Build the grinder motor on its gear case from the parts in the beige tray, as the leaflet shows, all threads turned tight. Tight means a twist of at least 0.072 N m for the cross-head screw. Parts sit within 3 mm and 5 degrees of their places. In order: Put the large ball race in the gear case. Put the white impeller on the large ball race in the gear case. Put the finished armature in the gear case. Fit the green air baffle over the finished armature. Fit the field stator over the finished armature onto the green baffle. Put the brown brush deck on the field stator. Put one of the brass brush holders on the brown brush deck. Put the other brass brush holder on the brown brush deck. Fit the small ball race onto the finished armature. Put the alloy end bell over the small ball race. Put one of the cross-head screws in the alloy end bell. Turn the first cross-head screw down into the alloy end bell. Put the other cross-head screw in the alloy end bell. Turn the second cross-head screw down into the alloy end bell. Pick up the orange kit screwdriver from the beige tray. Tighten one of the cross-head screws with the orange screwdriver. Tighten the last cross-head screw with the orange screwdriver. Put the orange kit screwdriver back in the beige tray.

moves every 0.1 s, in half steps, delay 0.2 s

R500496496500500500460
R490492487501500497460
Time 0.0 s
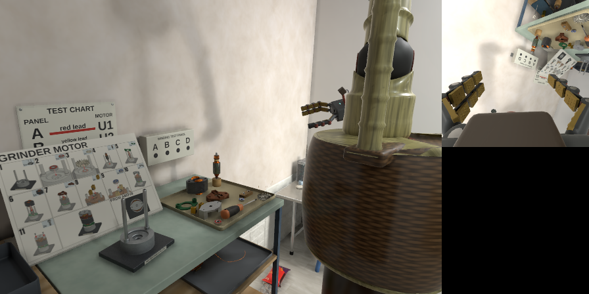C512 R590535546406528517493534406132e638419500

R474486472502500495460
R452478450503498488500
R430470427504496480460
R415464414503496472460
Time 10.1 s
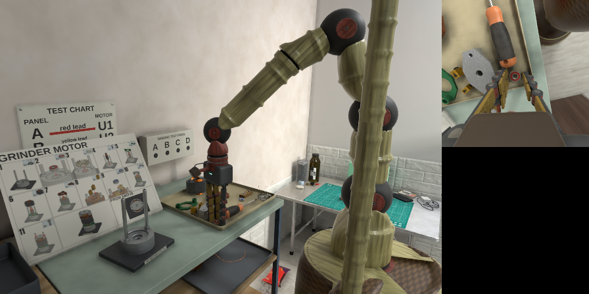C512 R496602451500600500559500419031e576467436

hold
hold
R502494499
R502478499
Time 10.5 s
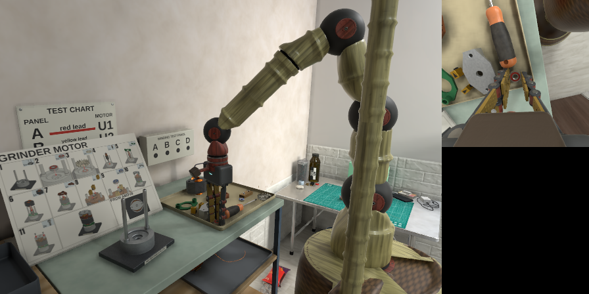C512 R497602451500600500559500419025e576467436

R502462499
R503454501
R504460500
R503474501
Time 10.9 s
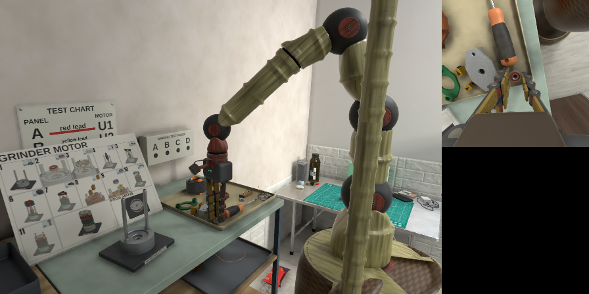C512 R496598451500600500559500419024e578467435

hold
R502496499
hold
R501494497
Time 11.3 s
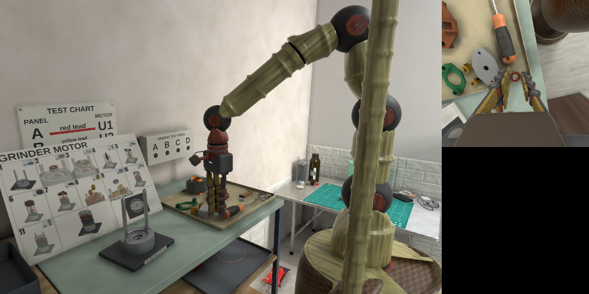C512 R497593451500600500559500419024e581466435

R489484492500496500500
R474468481500494500500
R453448471500488500500
R438432461500482500500
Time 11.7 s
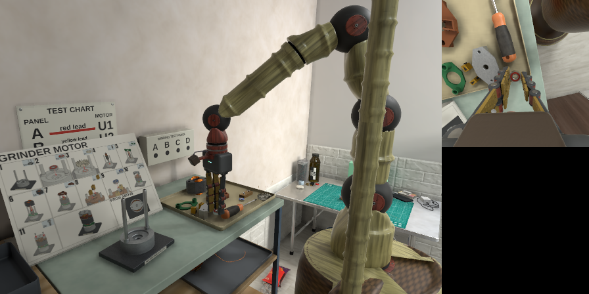C512 R496592451500600500560500420024e581466435

R428420454500476500500
R424416451498472501500
R424416451498470501500
R423416454498468501500
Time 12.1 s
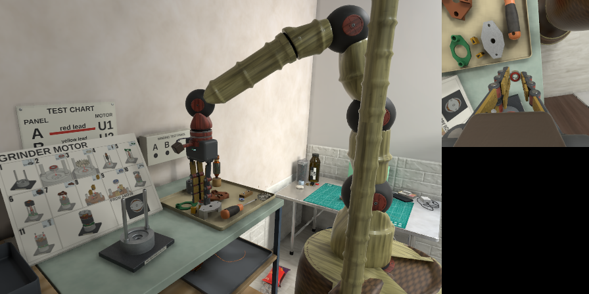C512 R483579443500600501569500427024e577466433

R423416452498468501500
R423416452498468501500
R424416451500468500500
R427420452500470500500
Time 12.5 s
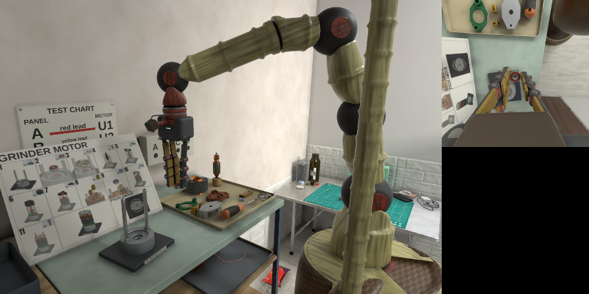C512 R467562433500600500583500445024e568468431

R433436456498476501500
R444458465498482501500
R456498472499484503500
R466534479499488503500
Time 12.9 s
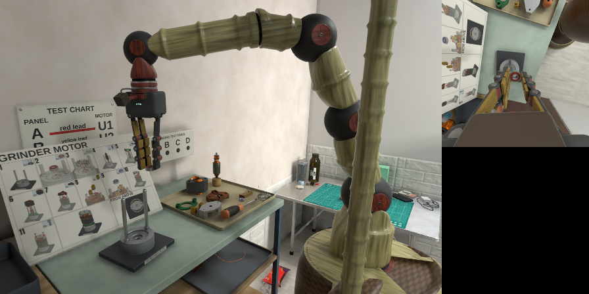C512 R451546423501600500593499463024e555472428

R482550486
R492542493500498500500
R501522497
hold
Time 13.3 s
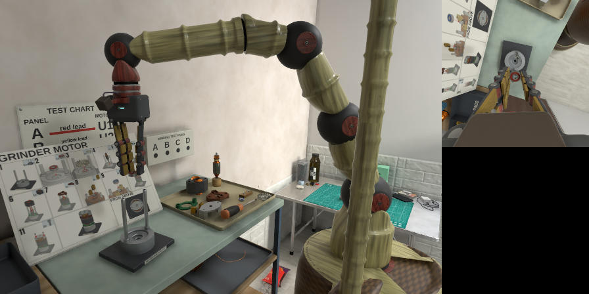C512 R443551418501600500596500471024e547476426

hold
hold
hold
hold
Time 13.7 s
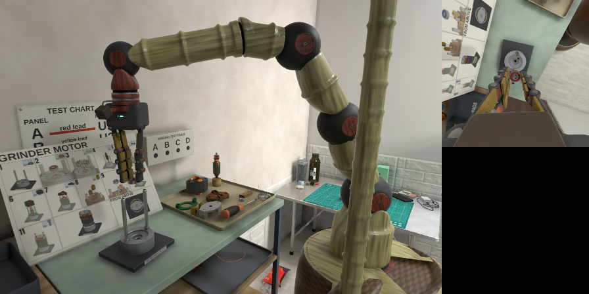C512 R443554418500600500596500471024e547477426

hold
R505516497499500503500
R505538497
R505562497
R504572498
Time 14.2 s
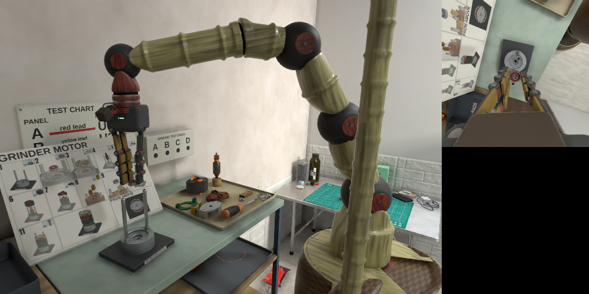C512 R443557418500600500596500471024e547477426

R504580498
R502578499
R504578500
R504574500
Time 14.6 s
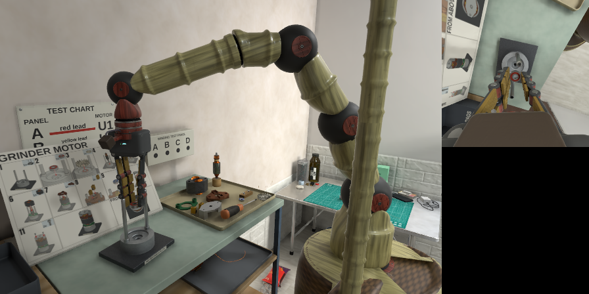C512 R443573417500600500596500471024e545478426

R504562500
R503542501
R504520500
hold
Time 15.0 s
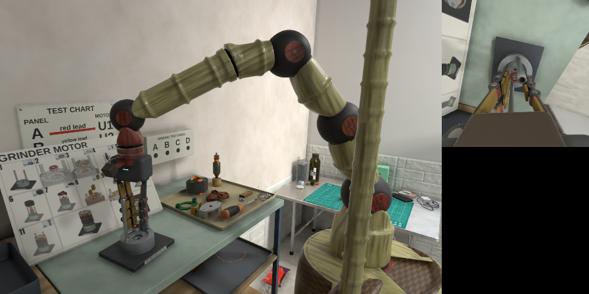C512 R443588418500600500596500471024e541481426

hold
hold
hold
hold
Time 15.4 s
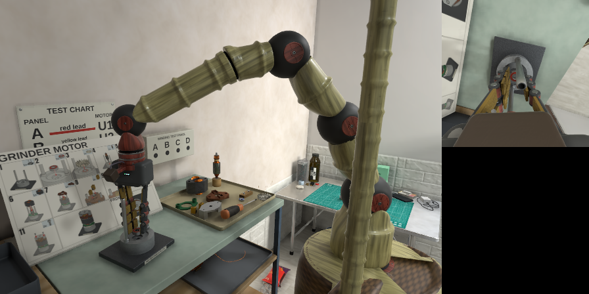C512 R443589418499600500596500471024e540482426

hold
R502498499
R502500499
R502502499
R503502501
R503502501
R503502501
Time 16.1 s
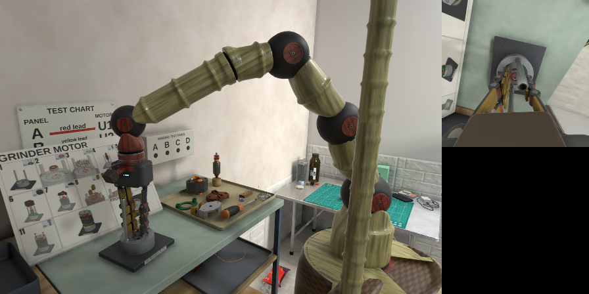C512 R443590417500600500596500471024e540482426

R502502499
R502504499
hold
hold
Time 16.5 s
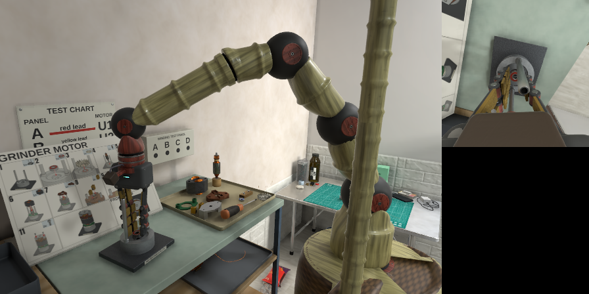C512 R443591418500600500596500471024e539482426

R504498500
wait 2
R504498500
R505498502
hold
R504498500
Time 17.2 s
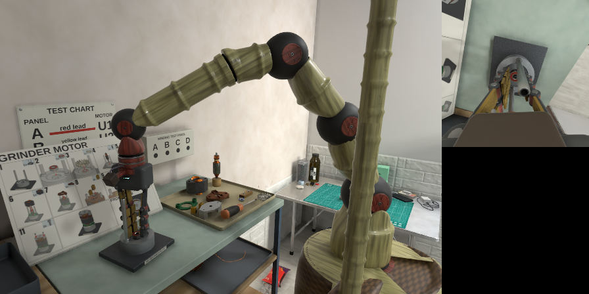C512 R443592418499600500596501471024e539482426

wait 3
R502498499
hold
hold
R502498499500500500510
R502498499500500500507
hold
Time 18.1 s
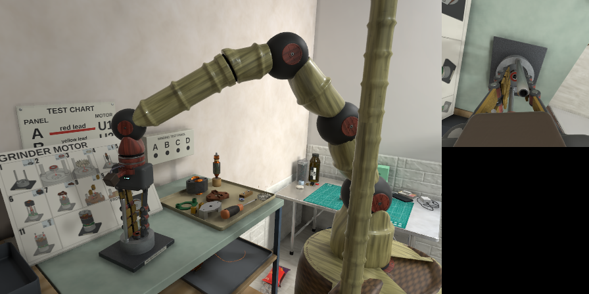C512 R443592418499600500596501471024e539482426

hold
hold
hold
hold
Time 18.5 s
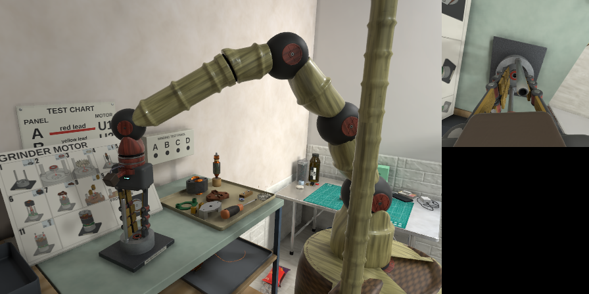C512 R443592418500600500596500471031e539482425

hold
R502476499
R502450499
R502416499
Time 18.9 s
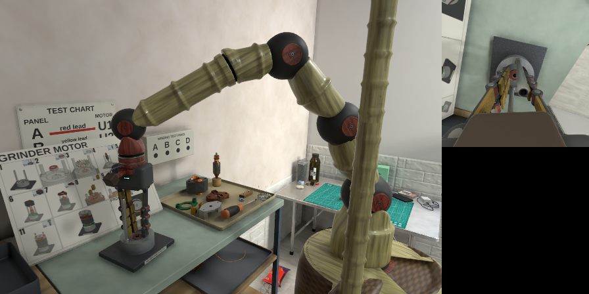C512 R443592418500600500596500471031e539483425

R504400500
R504392500
R503394501500500500488
R507404506
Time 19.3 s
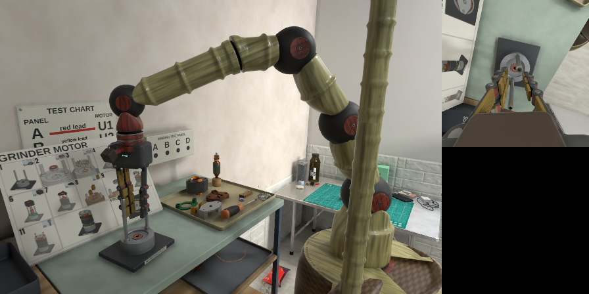C512 R443575418499600500596501471032e544479426

R518418516
R543454535500504500500
R566490557500506500500
R586516575500508500500
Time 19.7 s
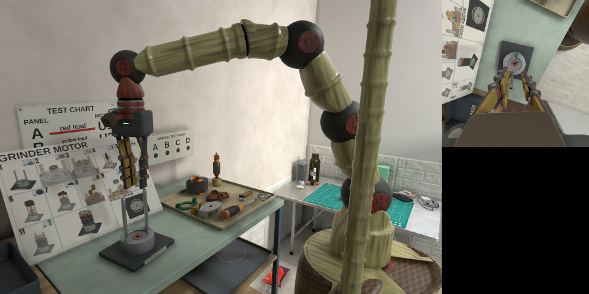C512 R444558419499600500596501471026e549476427

R592526583499508498500
R595530586499510498500
R595532586502512499500
R597530585502512499500
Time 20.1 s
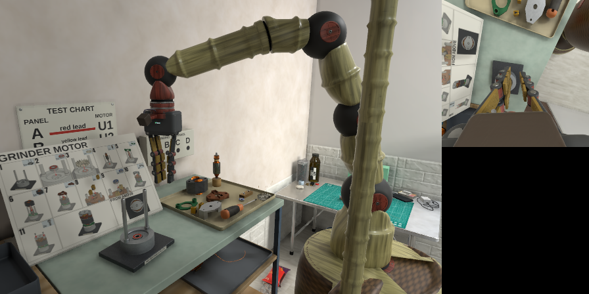C512 R460560433499600499594501466020e563470431

R598530587502512499500
R598530587502514499500
R598532587501514497500
R596530588501514497500
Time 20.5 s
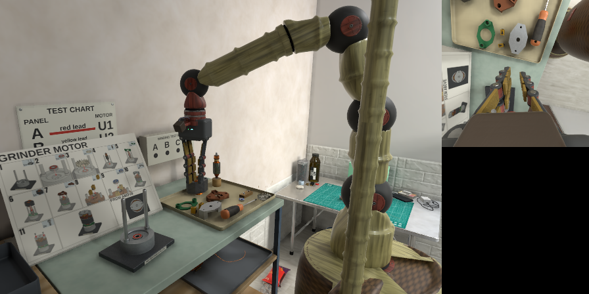C512 R480568451499600499591501458020e578466435

R596530588502514499500
R596532588502512499500
R598532587502512499500
R596532588503512496500e517496503
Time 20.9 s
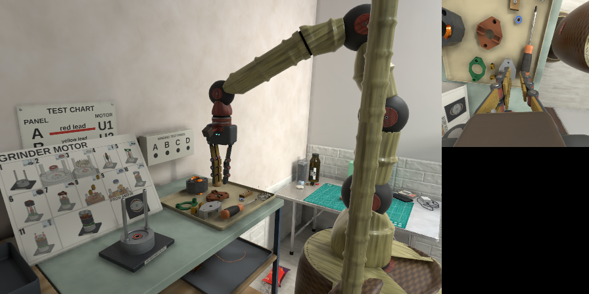C512 R502576472498600499585501448020e589465435

R596530588503512496500e511496506
R596530588504510498500e506498508
R595534586502510499500e503502512
R586540575502508499500e494504520
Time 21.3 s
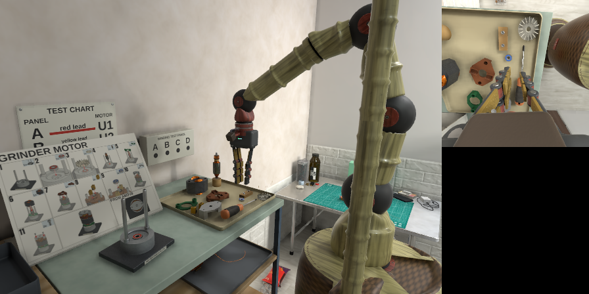C512 R522583490499600499581500441020e595464436

R571546562e487504528
R542546538503502496500e482504528
R518540516e481506526
R504524503e487504515
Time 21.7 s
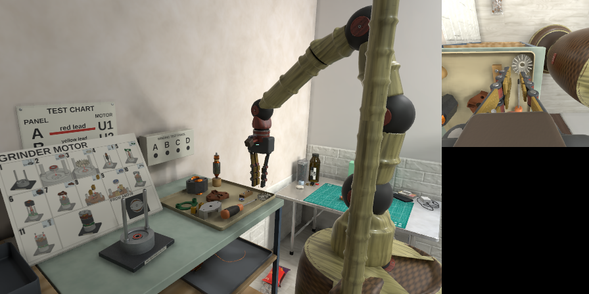C512 R536591503498600498578500437020e594465439

Re494500507
hold
hold
hold
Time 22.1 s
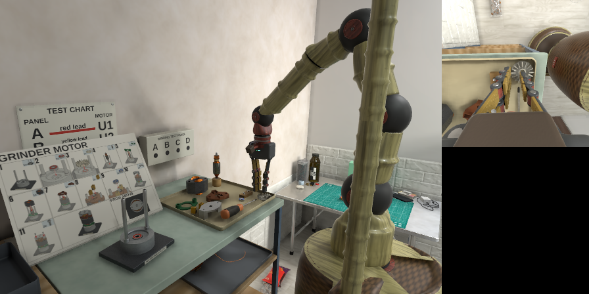C512 R538597505500600499578500437020e592465442

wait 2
R501508502501500502500
R499518503
R501522502
R500518500
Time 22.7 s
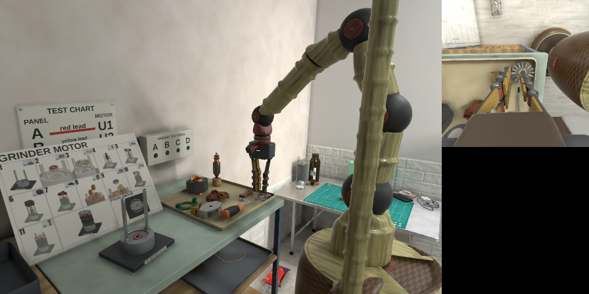C512 R538597505499600500578500437020e592465442

R502510499
hold
hold
R504498498500500500488
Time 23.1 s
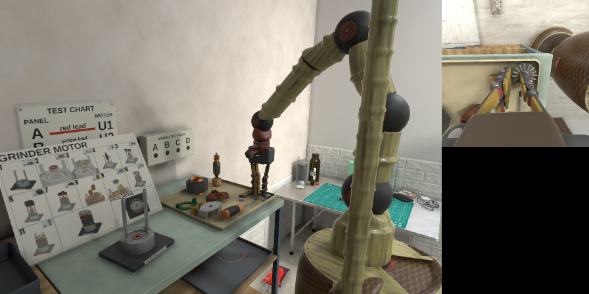C512 R538602506499600500578500437020e590466445

hold
hold
hold
hold
R503496501
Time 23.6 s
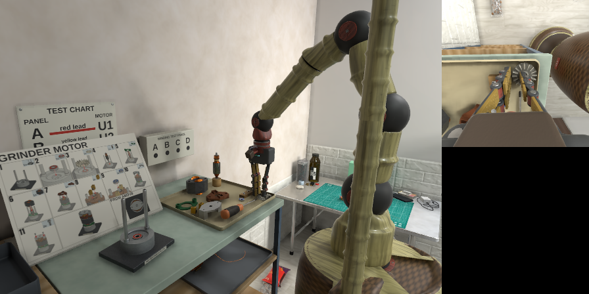C512 R538602505499600500578500437019e590466444

hold
hold
R502488499
R502470499
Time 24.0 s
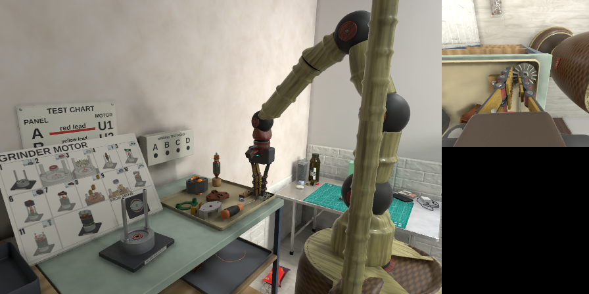C512 R538602506499600500578500437011e590466444

R502458499
R503456501
R503466501
R503482501500500500500
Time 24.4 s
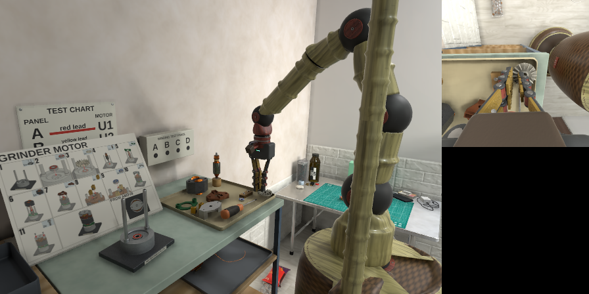C512 R538597505499600500578501437011e592465442

hold
hold
hold
R484490485
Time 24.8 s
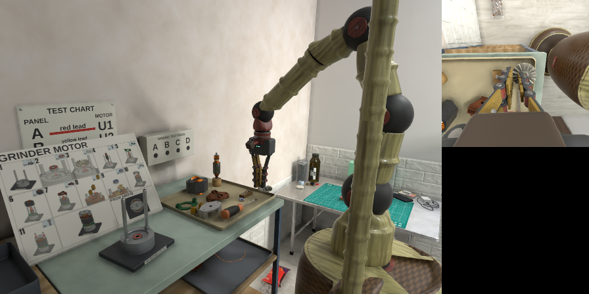C512 R538593506499600500578501437011e594465440

R465480468500498500500
R441470448502496499500
R425462434500494500500
R412458424498494501500
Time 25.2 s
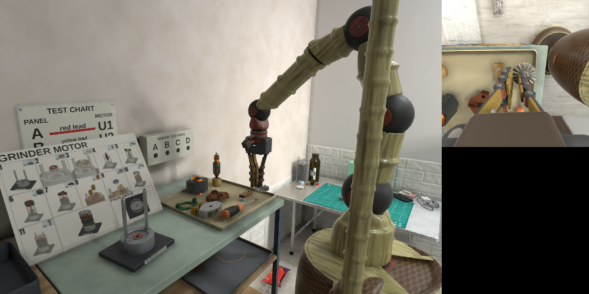C512 R533591501500600501578501438011e594465439

R407456420497494504500
R406456418497492504500
R408456417496492502500
R409456419496490502500
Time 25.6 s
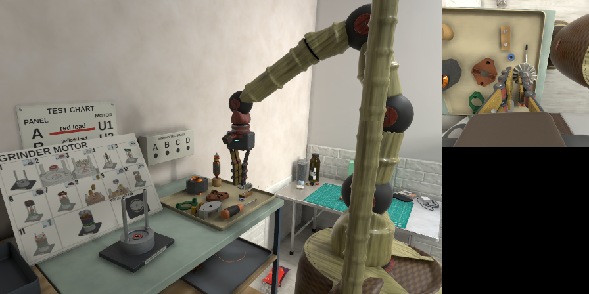C512 R514582485500600502581501441011e593464437

R407454420498490501500
R408454417498490501500
R408456417498490501500
R407456420497490504500
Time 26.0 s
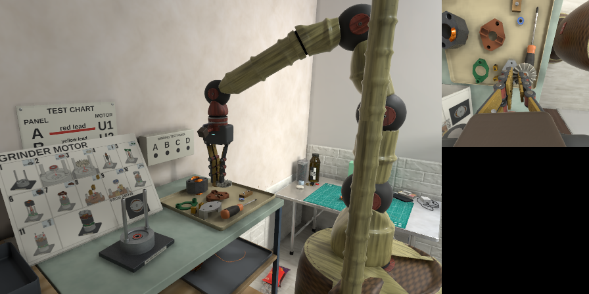C512 R495574468500600501585500447011e586464436

R407456420497490504500
R408456417496492502500
R408456417498492501500
R406456418498492501500
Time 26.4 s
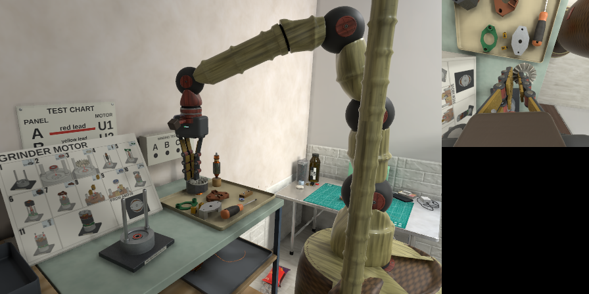C512 R475565451500600501588501453011e576466435

R407456420499492503500
R407454420499492503500
R410456421499492503500
R421466431498494501500
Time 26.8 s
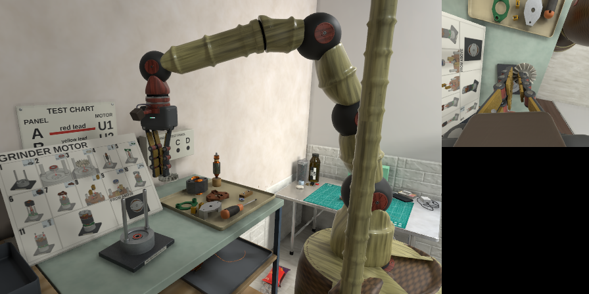C512 R455556434500600501591500458011e560470432

R437478446498496501500
R462500467
R484518485
R498516496
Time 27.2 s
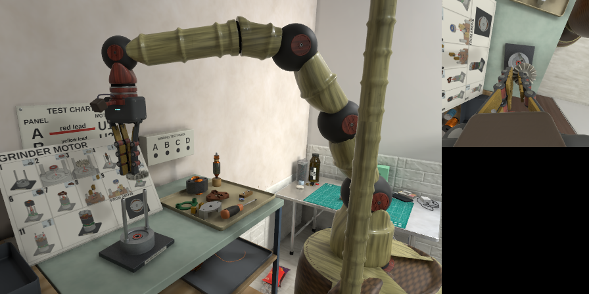C512 R439550420500600501592500462011e545477427

hold
R502496499
hold
hold
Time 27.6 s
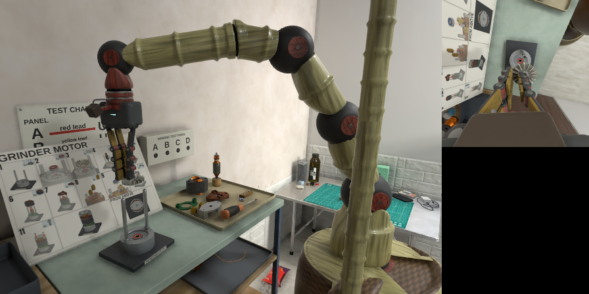C512 R438553419499600500592501462011e543479427

hold
hold
R503522501
R503550501498500501500
R504578500
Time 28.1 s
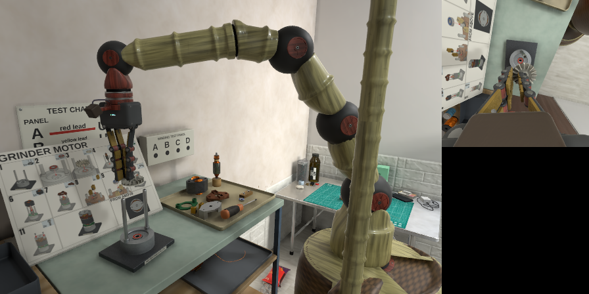C512 R438553419500600500592500462011e543479426

R504586498
R504594498
R502590499
R504576500
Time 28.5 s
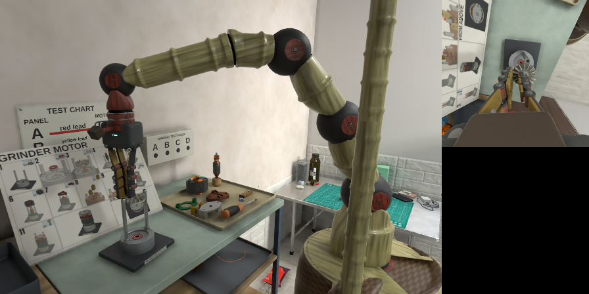C512 R438568419500600499592500462011e541480427

R504554500
R504526500
R504506500
hold
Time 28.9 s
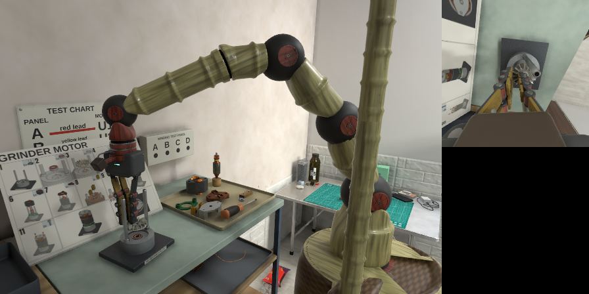C512 R437585419500600499592500462011e537483426

hold
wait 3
R502498499
R503500501
R503504501
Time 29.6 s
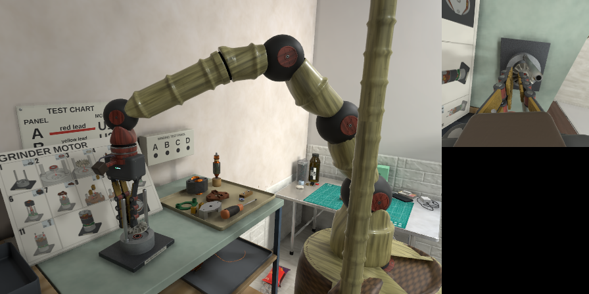C512 R438586419499600499592500461011e537484426

R503504501
R504504500
R504504500
R504506498
